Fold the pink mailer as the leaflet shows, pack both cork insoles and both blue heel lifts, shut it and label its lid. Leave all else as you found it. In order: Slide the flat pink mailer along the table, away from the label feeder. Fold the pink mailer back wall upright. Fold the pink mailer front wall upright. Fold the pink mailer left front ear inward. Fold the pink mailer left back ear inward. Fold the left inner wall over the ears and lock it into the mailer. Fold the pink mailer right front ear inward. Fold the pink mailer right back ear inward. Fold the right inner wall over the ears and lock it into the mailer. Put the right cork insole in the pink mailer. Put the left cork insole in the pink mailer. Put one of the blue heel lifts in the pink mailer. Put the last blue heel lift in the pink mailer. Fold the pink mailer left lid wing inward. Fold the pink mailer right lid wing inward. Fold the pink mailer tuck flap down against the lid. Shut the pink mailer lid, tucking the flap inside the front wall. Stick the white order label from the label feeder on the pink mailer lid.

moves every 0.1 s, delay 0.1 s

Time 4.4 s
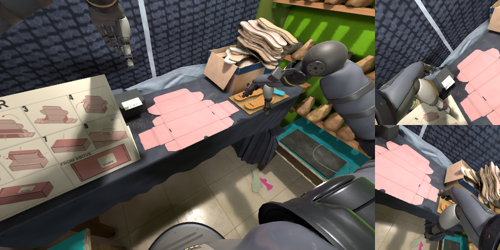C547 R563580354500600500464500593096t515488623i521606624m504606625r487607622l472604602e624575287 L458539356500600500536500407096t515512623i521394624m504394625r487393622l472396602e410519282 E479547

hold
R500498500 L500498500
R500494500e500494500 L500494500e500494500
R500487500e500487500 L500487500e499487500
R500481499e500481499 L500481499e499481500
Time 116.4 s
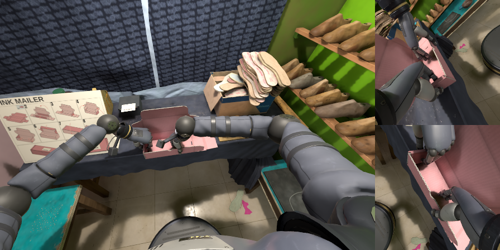C549 R492647336521595478445530578051t519542625i521605624m502611621r488607622l472604602e576585320 L450647341492599509402494483000t516465624i517448622m506455562r490457556l478458551e388596270 E490550

L499518500499500499500t502480492i502511495
L499519500499500499500t501482494i501509497
L499520500498500499500t501483495i501507498
Lt501483495i501506498
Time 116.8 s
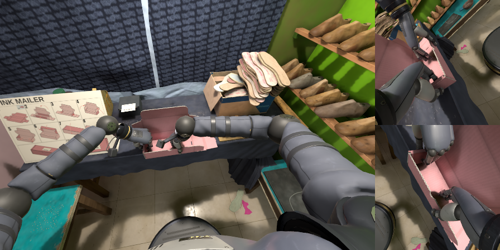C549 R492647337520595478445530578051t519543624i521605624m502612621r488607622l472604602e575585320 L450648341495599510401497483001t515467624i517448622m506454560r490457556l478458551e388597269 E490550

Lt502483495i501505498
Li501504498
Lt501483495
Rm502498502 Lt501487497i500503499m500500502
Rt500501500m501499501 L498511499t500496499i500501500m500500501
R503511498t500499500m500501500 L497505499t500501500i500499500
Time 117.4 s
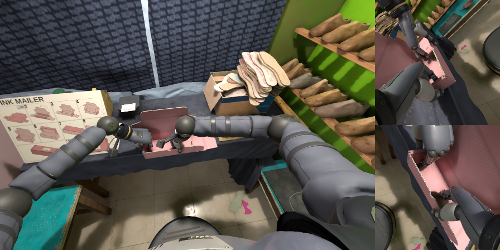C549 R492647336520595477445530578051t519543624i521605624m502612621r488607622l472604602e575585320 L450649341495599509401497483002t515469625i517449622m506454560r490457556l478458551e388597269 E490550

R504503498494500497500t500498500i500501500m500502500 L498497500t500502500i500498500
R505492499494501498500t500496500m500503501 L498489500t500503500i500497500
R506477502496501499500t500495500 L499482500500500499500t500504500i499496500
R505464504498501501500t498479500m501497502 L500480499500500498500t500511500i499484502m500500502r500502503l500500503
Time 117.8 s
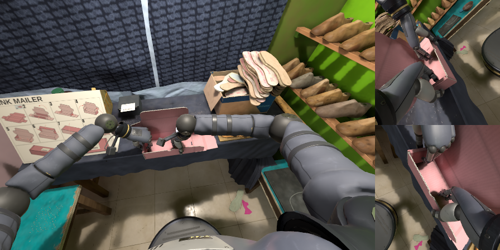C550 R493644335521594474446534577055t519540625i521606624m502614621r488607622l472604602e577584318 L451645340495600508401497483006t515471625i517446622m506454560r490457556l478458551e388596268 E490550

R506464504499502502500t497464500m502494503 L500480499499499498500t500518500i498475503m500501506r500501503l500501503
R508473502500501502500t497453499m502494503 L501481501499499497500t500523500i498468503m500502507r500502507l501502506
R516485498503500503500m501495502e522490496 L502485502499499497500t500525499i499470501m500502510r500501504l500501504
R526494491505499504500t499480497 L505489502500499498500t500517500m500501508l500500503
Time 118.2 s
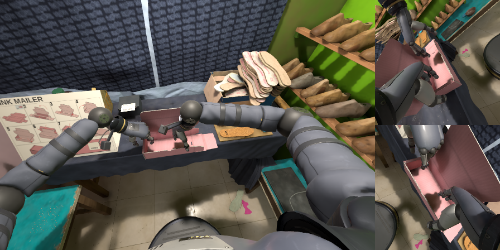C550 R497631336517595475446530578096t516494625i521606624m504608624r488607622l472604602e584577319 L451636340500600507402501482046t515495625i515412626m506457568r490459562l479460556e386593268 E490550

R538500482508497506500 L514493503502498500500m500500506r500500502l500500502e502497505
R546502476511496508500 L523496504504497501500i500497500
R549504473511496509500 L529499505504496502500
R547505474511496509500 L529500505504497502500r500500502l500500501
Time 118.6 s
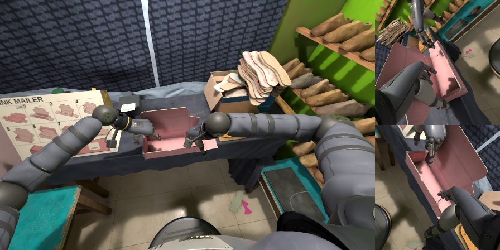C550 R515631328507599490439512579096t515488623i521606624m504607625r488607622l472604602e607576305 L459634342498599511402501478060t515505625i515402626m506457574r490459564l479460558e389593272 E490550

R536505479509497507500 L524502505503498502500
R524505485507498506500 L517505504
R511510492505499505500 L511509504r500501501l500501501
R503516497504500503500 L509511504
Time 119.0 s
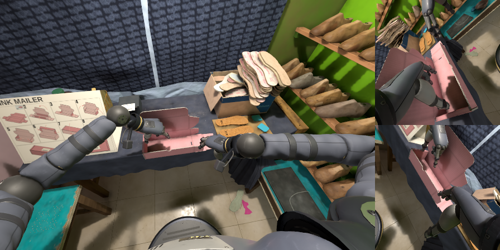C550 R526634321498600502436497577096t515488623i521606624m504607625r488607622l472604602e622573289 L467636344496599514403500476060t515505625i515402626m506457574r490459565l478460559e394595276 E490550

R499523499503500502500 L508513503
R497526499503500502500 L506514503l501500500
R497523499502500502500 L503517502
R498517499 L501519502
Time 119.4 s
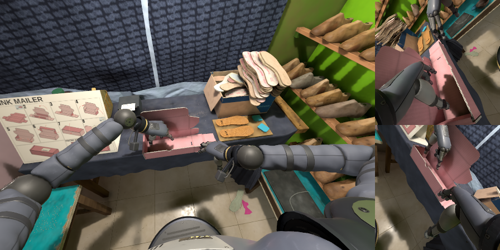C550 R525644321494600506436492577096t515488623i521606624m504607625r488607622l472604602e621578287 L470642345496599513403500476060t515505625i515402626m506457574r490460566l479461560e397598276 E490550

R499510499 L501520502
L501521501
L500519500
L500516500
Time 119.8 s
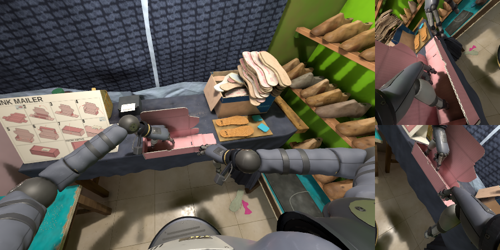C550 R525646320494600506436492577096t515488623i521606624m504607625r488607622l472604602e621580286 L470650346496599514403500476060t515505625i515402626m506457574r490460566l479461559e399601275 E490550

L500512500
L500511500
L499512500t501494501i501504501m500500499r500500499l500500499
Lt501489502i501509502m500500497r500500497l500500497
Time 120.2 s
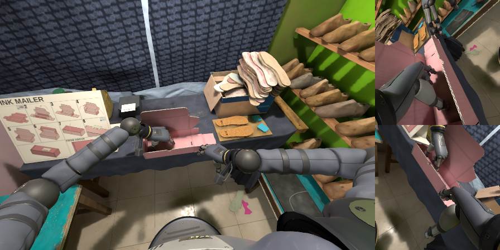C549 R525646321494600506436491577096t515488623i521606624m504607625r488607622l472604602e621580287 L471652347497599515403501476062t514507624i514403626m506457574r491460566l479461559e399602276 E490550

Lt501486502i501511502
Lm500500497r500500497
Lt501484502i501512501m500500497r500500497l501499498
Lt501484502i501513501m500500497l501499498
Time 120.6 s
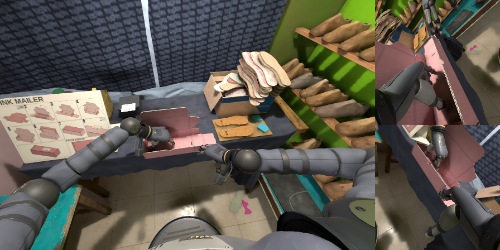C549 R525646321494600506436491577096t515488623i521606624m504607625r488607622l472604602e621580287 L471651347497599515403501476061t514506624i514404626m506456570r491460562l479461556e399602276 E490550

R500501503 Li501513502m500500497r500500497l501499498
R499501504 Lt501487502i501511502m500500497r499500497l500500498
Lt501490501i501508501m500500497l500500498
Lt502493501i501505500m500500497r500499497l500500498
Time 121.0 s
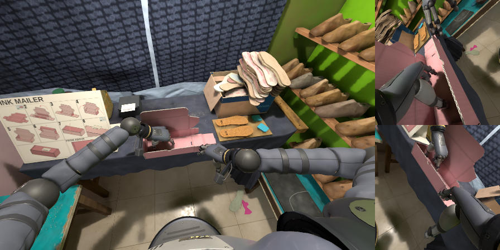C549 R525646321494600506436491577096t515488623i521606624m504607625r488607622l472604602e621580288 L471651347497599515403501476056t513502625i514406627m506456566r490460559l479460554e399602276 E490550

Lm500500497r500499498l500499498
R500501502 Lt502494501i501504501m500499498
Lt502496501i501502501m500499500r499498500l500499500
Lt502497500i501500500m500500502r500499501l500500501
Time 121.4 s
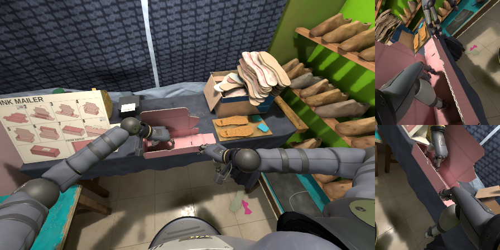C549 R525646321494600506436491577096t515488623i521606624m504607625r488607622l472604602e620580288 L471651347497599515403501476057t513503625i514406626m506456563r490459557l479459552e399602276 E490550

Ri499500500m500496501 Lm500500503r500499502l500501502
Ri498500500m500477498r500484501l500495502 Lm500500503r500500503
Ri496500500m501450481r500456492l502473506 Lm500500503l501501502
Ri495499500m502443457r502437465l506442492
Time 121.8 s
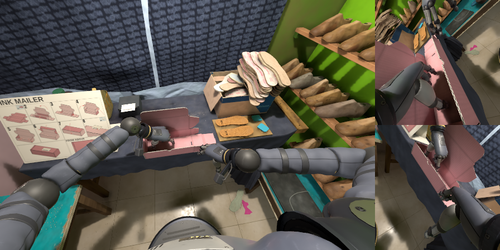C550 R525646321494600506436491577091t515488623i519606624m504582622r488588622l472596606e621580288 L471651347497599515403501476057t514503624i514405626m506456567r490458560l478460554e399602276 E490550

Rm502463455r502451448l507440464
Rm501485471r502477456l505463453
Ri499500500
Rm500499495l500501488
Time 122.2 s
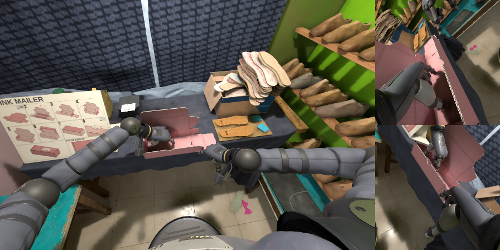C550 R525646321494600506436491577072t515488623i515605624m506544578r490540570l478538564e621580287 L471651347497599515403501476057t514503624i514405626m506456568r490458560l479460555e399602276 E490550

Rr500500498l501500498
Rr500500498l501500498 Lt502499501r500501501l500500501
Li501500501m500500501
Rr500500498 Li501499500m500500502
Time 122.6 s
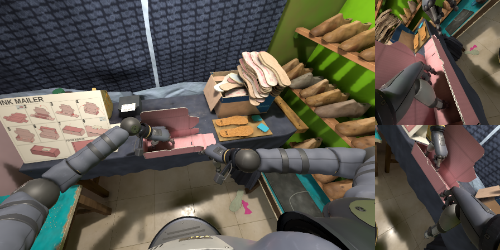C550 R525646321494600506436491577072t515488623i515605624m506544575r490540568l479538561e621580287 L471651347497599515403501476057t514503624i514405626m506456568r490459561l479460555e399602276 E490550

Rl500501499 Lt502500500r500500501l500500501
Lm500500502r500500502l500500502
Li501498500
hold
Lm500500501r500500501
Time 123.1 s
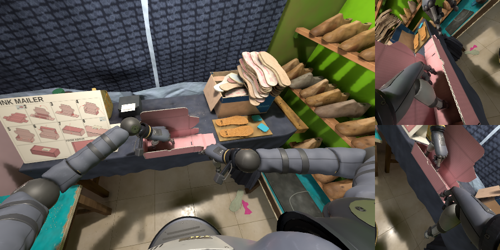C550 R525646321494600506436491577072t515488623i515605624m506544575r490540567l479539560e621580288 L471651347497599515403501476057t514503624i514406626m506456571r490459563l478460557e399602276 E490550

Lt501501500
Lm500500501l501500501
hold
Lr500500501
Lm500500501
Li500497499
hold
hold
Li501497500
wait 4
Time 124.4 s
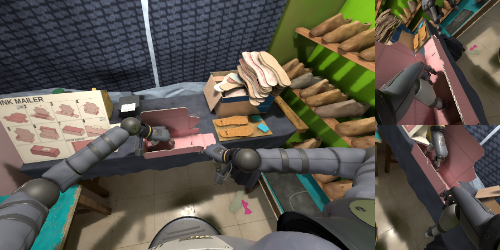C550 R525646321494600506436491577072t515488623i515605624m506544575r490540567l479539560e621580287 L471651347497599515403500476058t513503624i514404626m506456573r490459565l479460558e399602276 E490550

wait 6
Re501508493
Re501514487
R500501501500500500500e501517484
Re500517484
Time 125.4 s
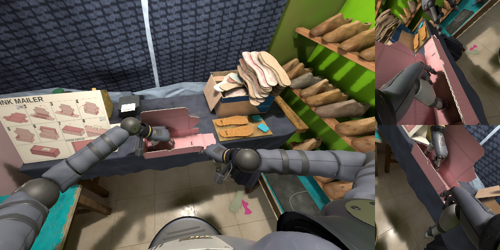C550 R525646321494600506436492577072t515488623i515605624m506544575r490540567l479539560e621585283 L471651347497599515403500476058t513503624i514404626m506456573r490459565l479460558e399602276 E490550

Re499518483
R499501502e498519483
Re497520482
Re495521480
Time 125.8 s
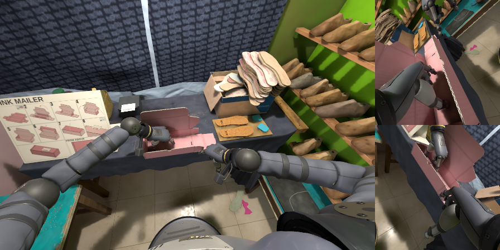C549 R525646322494600507436491577072t515488623i515605624m506544575r490540567l479539560e620592276 L471651347497599515403500476058t513503624i514404626m506456573r490459565l479460558e399601276 E490550

Re494521479
Re492522478
Re490523477
Re487524476
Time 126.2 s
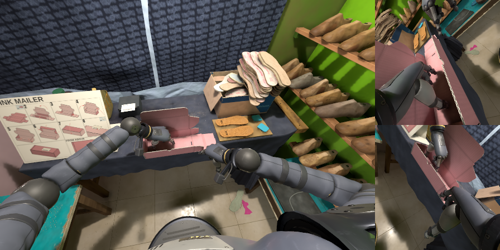C550 R525646321494600506436491577072t515488623i515605624m506544575r490540567l479539560e618599269 L471651347497599515403500476058t513503624i514404626m506456573r490459565l479460558e399601276 E490550

Re488520480
hold
hold
hold
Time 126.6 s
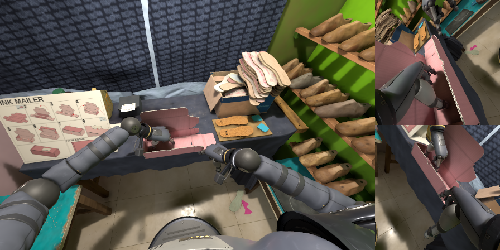C550 R525646321494600506436491577072t515488623i515605624m506544575r490540567l479539560e613607261 L471651347497599515403500476058t513503624i514404626m506456573r490459565l479460558e399602276 E490550

hold
hold
R503500515497501498500
R505500527495501496500
R499500532496500496500
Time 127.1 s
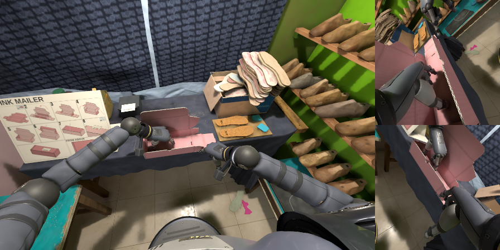C549 R526646325496600504437494577072t515488623i515605624m506544575r490540567l479539560e613607264 L471651347497599515403500476058t513503624i514404626m506456573r490459565l479460558e399602276 E490550

R490501529
R482500522
R477500515i500503499
R474500505i500504498
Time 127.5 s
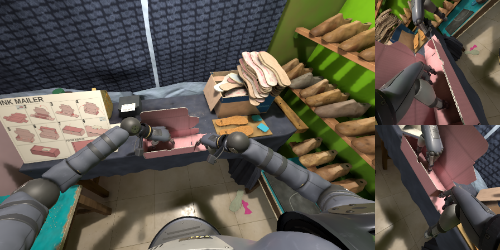C550 R520646335499600501437498577070t515488623i515603625m506544575r490540567l479539560e603611275 L471651347497599515403500476058t513503624i514404626m506456573r490459565l479460558e399602276 E490550

R475500496i500505498
R479501489
R484501486
R490501486499500500500
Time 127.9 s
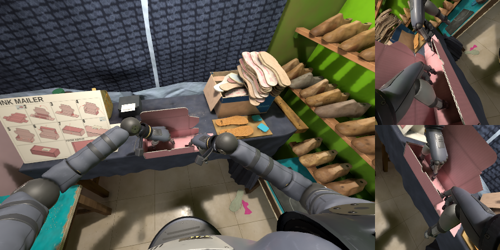C550 R511646332499600502437498578071t515488623i514605624m506544575r490540567l479539560e597616276 L471651347497599515403500476058t513503624i514404626m506456573r490459565l479460558e399602276 E490550

R495502489499500500500i502504499
R499502498
R503502508i503501500
R508502516i503499501m501499500
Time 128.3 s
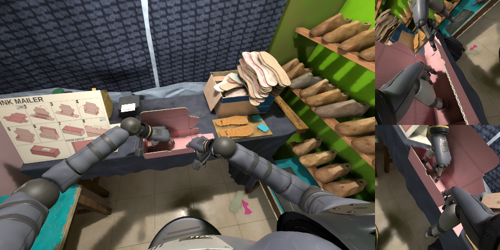C549 R510646330498600501437498578074t515488623i516609622m506544575r490540567l479539560e596616275 L471651347497599515403500476058t513503624i514404626m506456573r490459565l479460558e399602276 E490550

R514502518i501498501
R520502514i500497501
R524500510499501500500
R528497511495504500500i499498500m499500500
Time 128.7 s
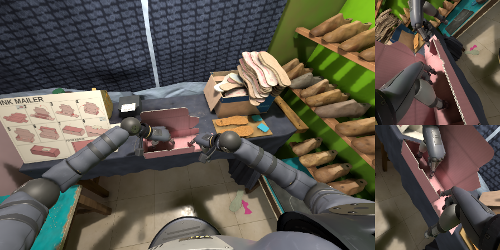C550 R517646335499600501437498578072t515488623i517607623m507543575r490540567l479539560e600614276 L471651347497599515403500476058t513503624i514404626m506456573r490459565l479460558e399601276 E490550

R529494515491507500500
R524492520488511502500i499500500
R515493525487514504500
R503499534490514506500
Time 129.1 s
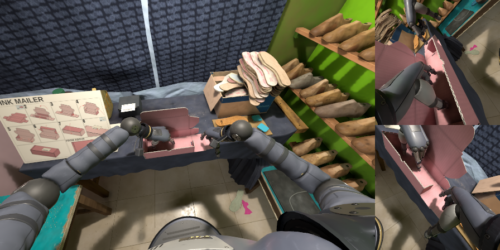C549 R528643343494599486450510586071t515488623i515606623m506543575r490540567l479539560e605608279 L471651347497599515403500476058t513503624i514404626m506456573r490459565l479460558e399602276 E490550

R492505542496512508500
R488508542499510509500
R488509536499509510500
R488508521498507511500
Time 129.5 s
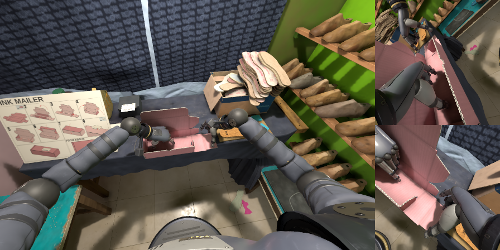C550 R524645358478596483463508592071t515488623i515606624m506543575r490540567l479539560e596611285 L471651347497599515403500476058t513503624i514404626m506456573r490459565l479460558e399602276 E490550

R487506507496505511500
R487505500496504509500
R488504500496503507500
R492503500498501504500
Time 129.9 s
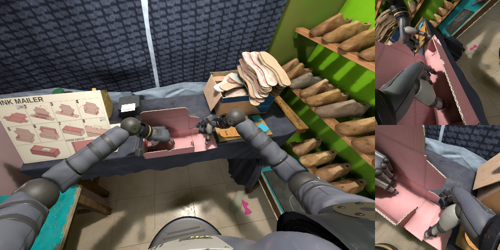C550 R518646360464591479467509594071t515488623i515606624m506543575r490540567l479539560e592614284 L471651347497599515403500476058t513503624i514404626m506456573r490459565l479460558e399602276 E490550

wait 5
R499502501
hold
hold
hold
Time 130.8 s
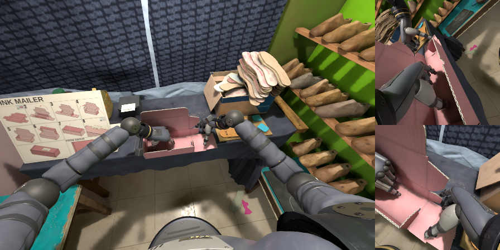C550 R518647359463591479467508594071t515488623i515606624m506543575r490540567l479539560e592615284 L471651347497599515403500476058t513503624i514404626m506456573r490459565l479460558e399602276 E490550

hold
R504499488498501500500
R507496474496502498500
R501493469493501491500
R490492472492500484500
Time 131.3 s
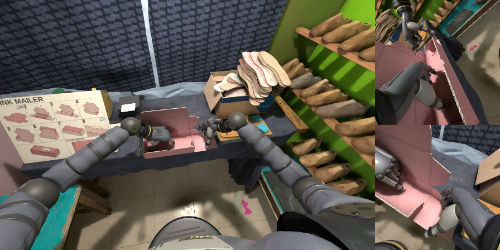C549 R519645350468591475469515594072t515488623i515607623m506543575r490540567l479539560e595614281 L471651347497599515403500476058t513503624i514404626m506456573r490459565l479460558e399602276 E490550

R479493480492500479500
R472494487494500478500i500498501
R467496494496501482500
R464498500499503486500i501498501
